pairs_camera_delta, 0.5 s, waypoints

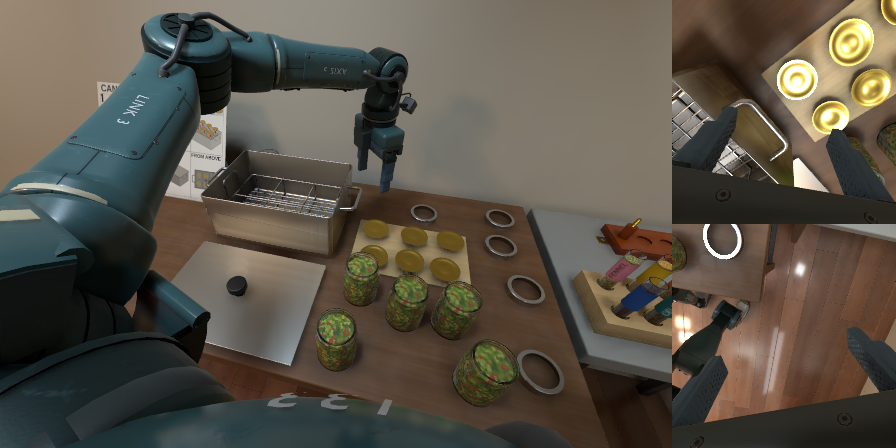R 452 157 226, -1 73 68, 99 -10 12, 110. L 81 -107 618, 0 73 69, 43 62 -65, 82. Base. Head 33 43. Camera 519, 0 -73 -68

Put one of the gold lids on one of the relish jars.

L: position x=+0 y=+0 z=+0 | base forward=+7 left=-26 turn_left=+0.0 | head pan=-0.2 tilt=+0.0
